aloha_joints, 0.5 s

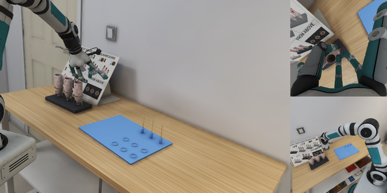R joints -6 17 100 -18 42 -139, 674 12 1007, 39 -17 -91, -83 36 -42, 22, tips 0 -19 146, 112 -36 130, 12 16 146, -11 15 147, -112 -37 130. Torso joints 595. Base. Camera -402 -588 1372, 91 24 -34, 30 -95 11
[-0.104, 0.302, 1.751, -0.322, 0.728, -2.424, 0.14, 0.000, -0.019, 0.146, 0.112, -0.036, 0.130, 0.012, 0.016, 0.146, -0.011, 0.015, 0.147, -0.112, -0.037, 0.130, 0.595, 0.000, 0.000, 0.000]

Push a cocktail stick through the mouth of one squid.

[0.099, 0.306, 1.773, -0.262, 0.769, -2.460, 0.14, 0.000, -0.019, 0.146, 0.112, -0.037, 0.129, 0.012, 0.016, 0.146, -0.011, 0.016, 0.146, -0.114, -0.037, 0.128, 0.595, 0.000, 0.000, 0.000]
